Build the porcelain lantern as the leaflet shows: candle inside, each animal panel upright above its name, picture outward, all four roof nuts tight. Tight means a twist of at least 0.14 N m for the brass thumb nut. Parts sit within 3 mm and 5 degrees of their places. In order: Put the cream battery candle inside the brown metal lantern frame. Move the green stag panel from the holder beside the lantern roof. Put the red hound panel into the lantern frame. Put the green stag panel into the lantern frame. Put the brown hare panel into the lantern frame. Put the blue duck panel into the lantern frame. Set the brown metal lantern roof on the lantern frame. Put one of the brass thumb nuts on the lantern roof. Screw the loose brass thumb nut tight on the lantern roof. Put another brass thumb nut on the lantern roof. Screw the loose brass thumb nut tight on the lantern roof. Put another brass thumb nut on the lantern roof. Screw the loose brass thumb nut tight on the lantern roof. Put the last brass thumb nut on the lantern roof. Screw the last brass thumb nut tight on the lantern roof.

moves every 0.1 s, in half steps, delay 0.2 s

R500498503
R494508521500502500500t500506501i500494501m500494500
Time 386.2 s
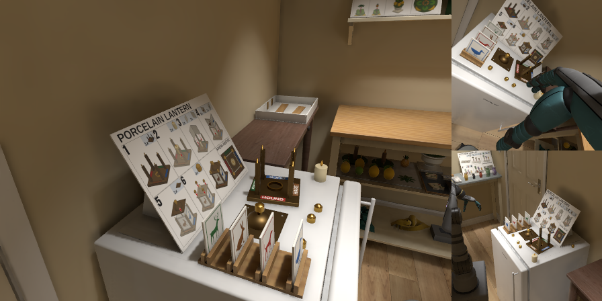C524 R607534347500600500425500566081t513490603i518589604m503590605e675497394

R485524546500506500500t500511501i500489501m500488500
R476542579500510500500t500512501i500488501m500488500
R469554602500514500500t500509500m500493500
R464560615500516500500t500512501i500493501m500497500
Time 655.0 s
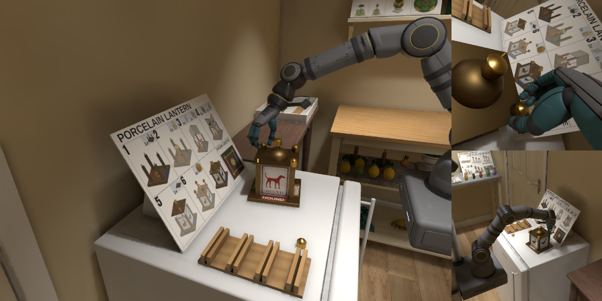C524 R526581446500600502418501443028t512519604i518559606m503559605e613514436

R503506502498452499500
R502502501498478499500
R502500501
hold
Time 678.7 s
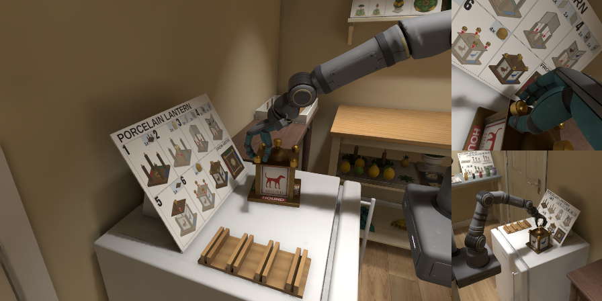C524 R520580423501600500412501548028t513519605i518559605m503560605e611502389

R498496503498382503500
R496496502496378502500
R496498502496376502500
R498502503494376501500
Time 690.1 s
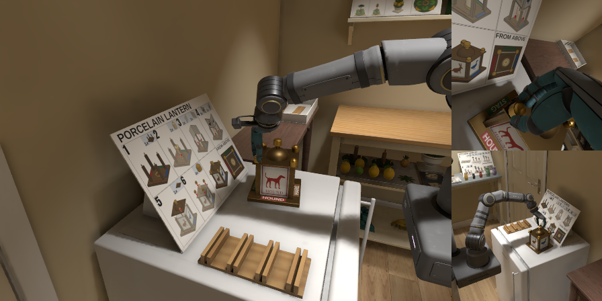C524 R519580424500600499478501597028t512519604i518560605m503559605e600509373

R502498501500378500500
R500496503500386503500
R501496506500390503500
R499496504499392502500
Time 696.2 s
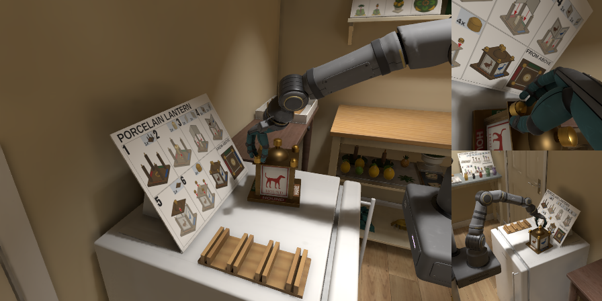C524 R519581423501600500439501579027t512519604i518560605m503559605e605505377

R499494504500386503500
R499494504499384502500
R498496503498378503500
R498498503496372502500
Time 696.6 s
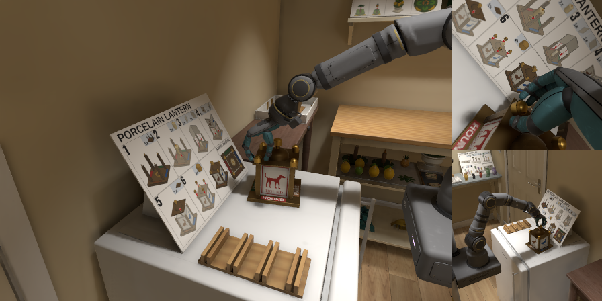C524 R520581423502600501403502522027t512519604i518560606m503559605e612502393

R496500502496368502500
R498502503494370501500
R500504503496390499500
R502506504496418499500t501500500
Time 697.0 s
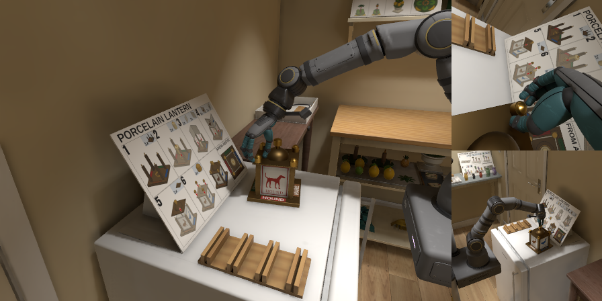C524 R519580423500600502417501444027t512519604i518560606m503559605e605511410

R503504502497452500500
hold
hold
hold
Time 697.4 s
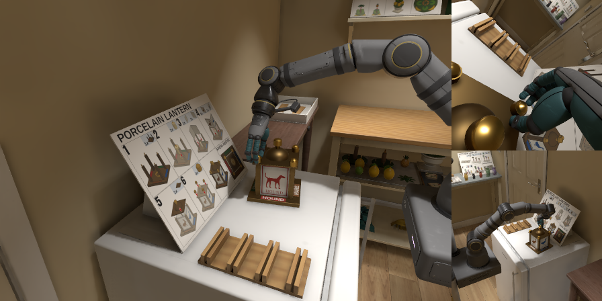C524 R519581423500600500451500413028t513519604i518560606m503559605e599519416

Rt500501500i500498500m500499500
R499500502500504500500t500505500i500494500m500495500
R499500502500506500500
R500500500500512500500t500504500i500494500m500495500
R502500501500524500500t500503500m500496500
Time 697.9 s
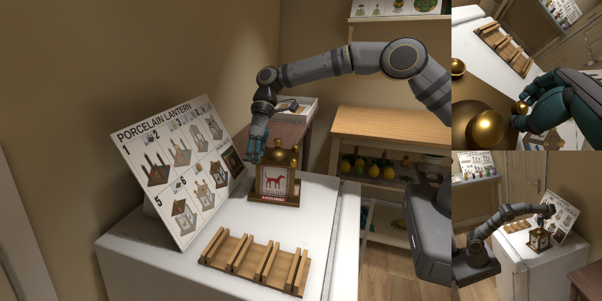C524 R519581424500600500451500413022t513522604i518556606m503557605e599519416

R502500501500540500500t500505499i499495499m500499500
R500498500500568500500t502517495i499488496m501496498
R500498500500596500500t503527489i499482492m501492496
R500498500500616500500t503526488i499482492
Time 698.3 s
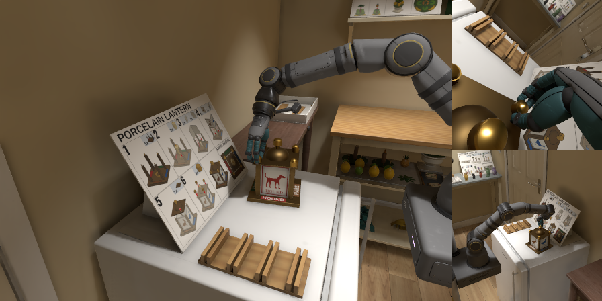C524 R519582423500600500438500421016t513524604i518553606m503553605e603514413

R500498500500624500500t504527488i498482492
R499498502500622500500t505528486i498481491m500491496
R500498503500618500500t506530485i498480490
R500498503500612500500t505527487i499481491
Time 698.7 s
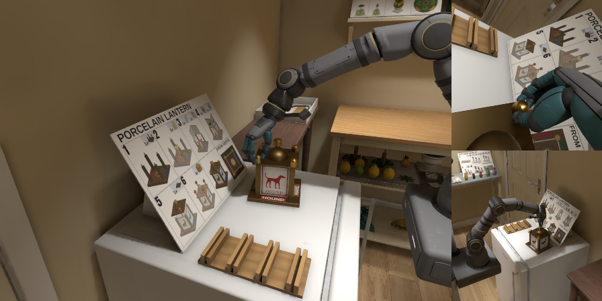C524 R519582423501600500403501475013t512526604i518551605m504553604e611504402

R498498499500608500500t505524489i495484493m500493497
R496498499502608501500t507520492i492488495e469506397
R497498500502614501500t509517493i492490495m501493497
R498498503503622500500t509515494i495488495m501495498
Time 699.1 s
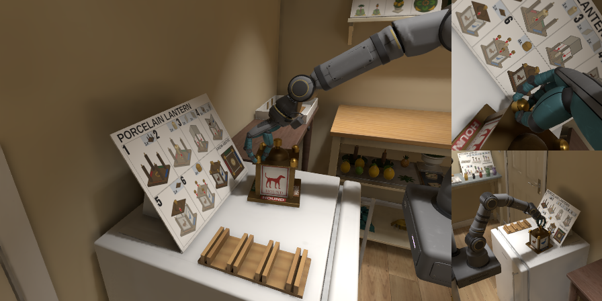C524 R520582423501600499408501539009t509529603i523549604m503552604e610502388

R496496505503626500500t507514495i496488495
R496496505504628498500t505516494i497485495
R498496503504626498500t504521491i498482493m501494497
R500496503504626498500t504524489i499482492
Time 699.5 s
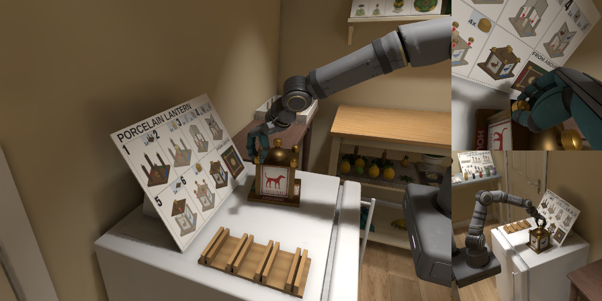C524 R519582423500600498455501589013t514527603i518553605m503551604e600510371

R500498503501626498500
R500498503501620498500t503525489i499482492m501494497
R500498503500602497500t503526488i498481492m501493497
R502498501500576497500
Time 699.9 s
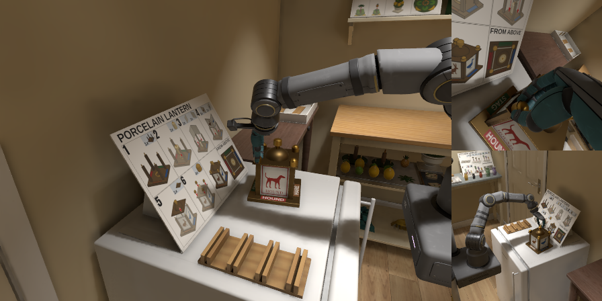C524 R519582423499600500526500597012t515527603i519551605m503552604e586525370

Ri498482492
R502498501498518499500t504524490i496484493
Rt504521492i497485494m501493497
Rt502515495i501489496m501496498
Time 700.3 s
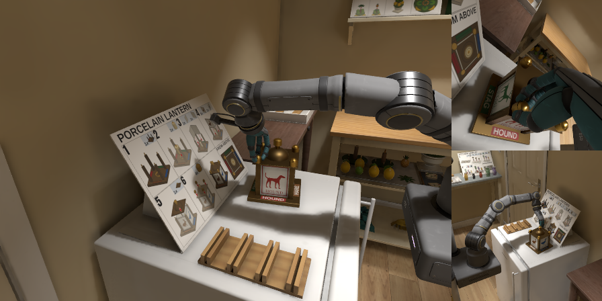C524 R519582423500600500562500578012t513527603i519551605m503552604e580533376

R503498500t501516494i501488495
R503498500500498500500t500509497i500493498m500498499
R502498501500494500500t500501500i498499500m500499500
R502496501500486500500t500499500i498501500m500501500
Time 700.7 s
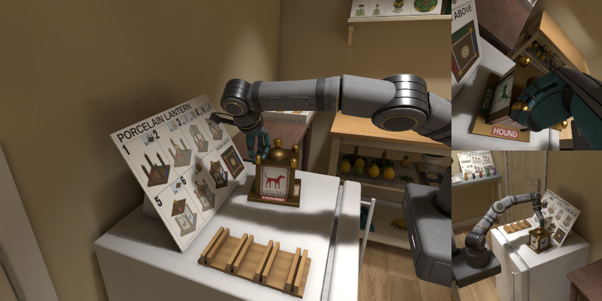C524 R519582424500600500563500577013t516527604i518552605m503552604e579534377

R503494500500472500500t500499500i499501500m500501500
R503492500500448500500t500499500i500501500m500502500
R502492501500414500500t499498500i500502500m500503500
R502492501500384500500t498494500i500505499m500505500
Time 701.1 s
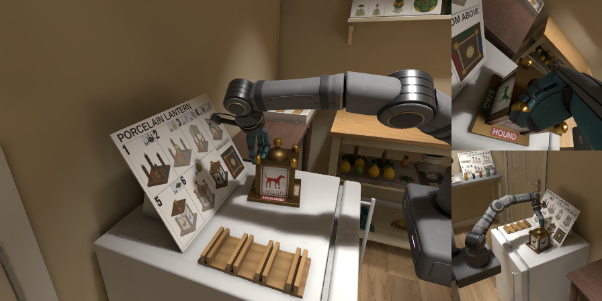C524 R519581424500600500556500583017t516525604i516555606m503554604e580532375

R502494501500366500500t497494500i501505499
R503496500500360500500i501503500m500503501
R503500500502358501500t499499500
R503502500500362500500
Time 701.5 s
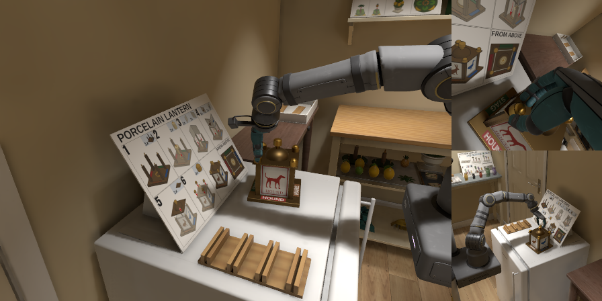C524 R519580424500600499484501599028t513519604i517560605m503559605e596513369

R503500500499370502500
R502498501499378502500
R500496503500384503500
R499494504500388503500t499500500
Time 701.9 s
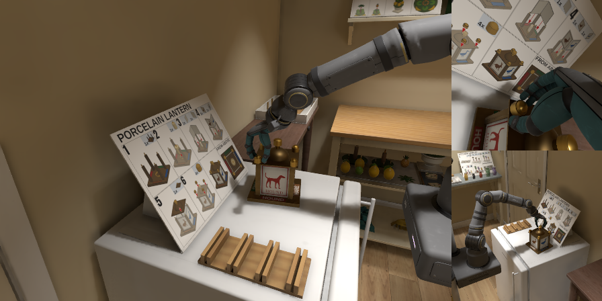C524 R520581423502600499425502566028t513519604i517560605m503559605e606504378

R499496504500386503500
R498496503498376503500
R498498503498366503500
R498498503496360502500
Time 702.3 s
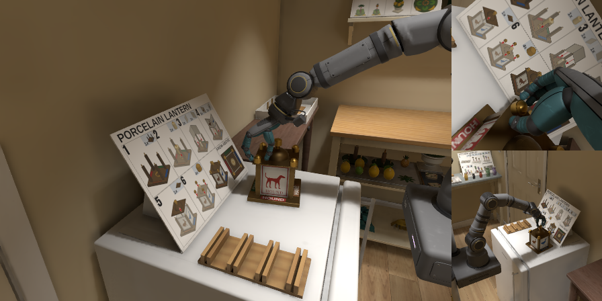C524 R520581423502600501400502498028t513519604i517560605m503559605e611503398

R499500504496372502500
R500504503496400502500
R502504504496436502500
R500504503497468500500
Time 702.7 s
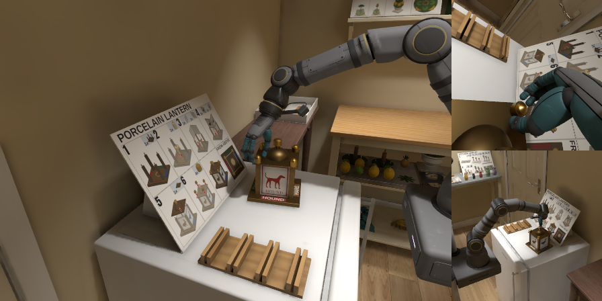C524 R519581423500600501428501431028t512519604i517560605m503559605e604512411

hold
R502500501
hold
hold
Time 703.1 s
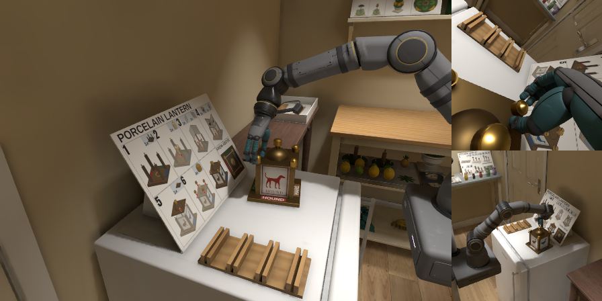C524 R519582423500600500439500421028t512519604i517560605m503559605e601515414

R500498500500502500500t500504500i501495500m501494500
R500498500500504500500
R500498500500508500500i500495500m500494500
R500500500500512500500t500503501i500495500m500496500
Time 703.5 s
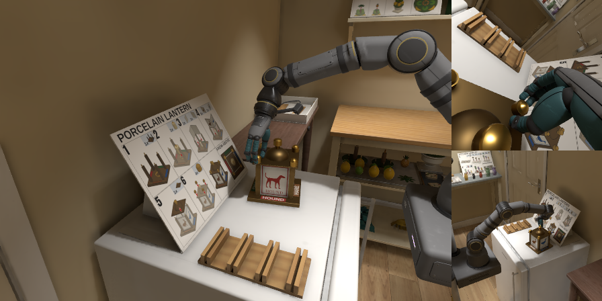C524 R520581423500600500438500422022t513521604i518556605m504555606e602515413

R500500500500524500500t500503501
R502500501500540500500t500504500i500499500m500499499
R502500501500572500500t501508498i499494498m500496498
R500500503500602500500t502521492i499485494m500491496
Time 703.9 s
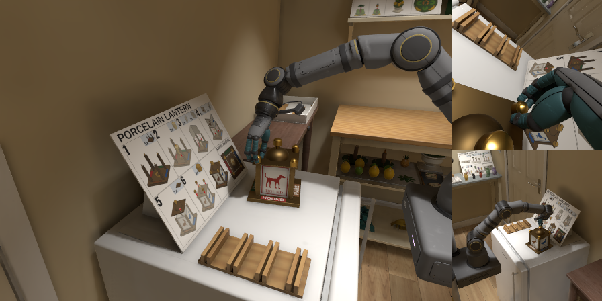C524 R519582423500600500429500430017t513523605i518553606m504553606e604513412

R499500502500624500500t504529487i499480491m500488495
R500500503500630500500t503526489i499482493
R502498501502624501500
R500498500502616501500t503522491i497484494m501491497
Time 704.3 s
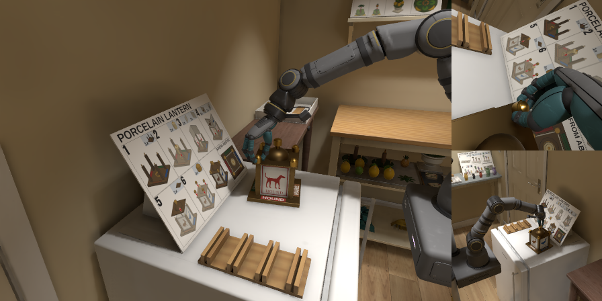C524 R519582423501600500403501477012t513527604i520551605m503551605e609506404

R500500500502610501500t502517494i498486495m502493498
R499500502500612500500t502512496i498489496m502494498e465512394
R499500502500616500500t502508497i498492497m501495498
R499498502501626498500t501505498i498493498m501496498
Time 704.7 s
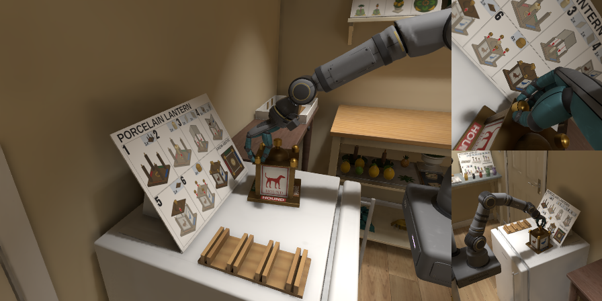C524 R519582423500600499414501550013t512527604i519552605m503552606e609502386

R500498503503632500500t501505499i499494499
R500496503504638498500t501510497i499491497m501495498
R500498503504638498500t502517494i499487495m500493497
R500498500502638497500t502520493i498486494
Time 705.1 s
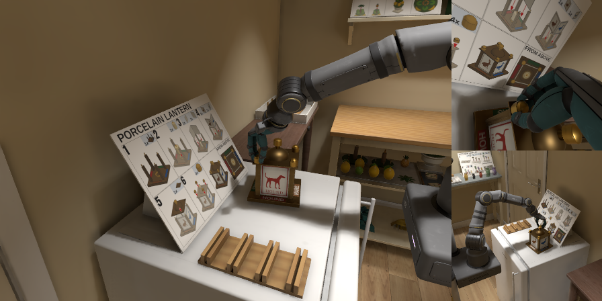C524 R519582423500600499461501592014t513524604i519552606m504551605e602508373

R500498500501634498500i498488495
R502498501501616498500
R503498500500592500500t503518494
R503498500500556500500t504517495i499488496
